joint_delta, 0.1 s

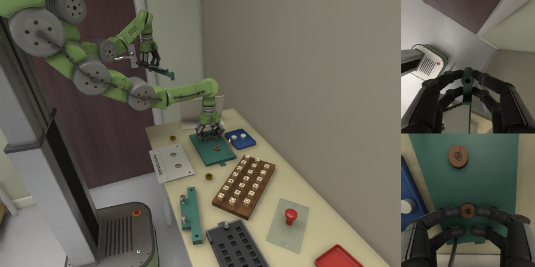R joints -21 33 8 43 149 101 -8, 576 -11 812, 0 0 -100, -100 4 0, 19, tips 18 -18 129, 18 18 129, -18 12 127, -18 -12 127. L joints 45 -18 85 45 122 145 -68, 377 490 1008, 0 0 -100, 83 56 0, 11, tips 19 13 145, 18 -14 145, -18 -14 145, -18 13 146. Torso joints 792. Base. Camera 324 -962 1514, 18 81 -57, 97 -24 -4

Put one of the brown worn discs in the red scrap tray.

R501500498499502497500485t500505499i500491498m500498500r500502500 L502502502496501504496489t499472485i500543470m500546463r500455464 B500500500
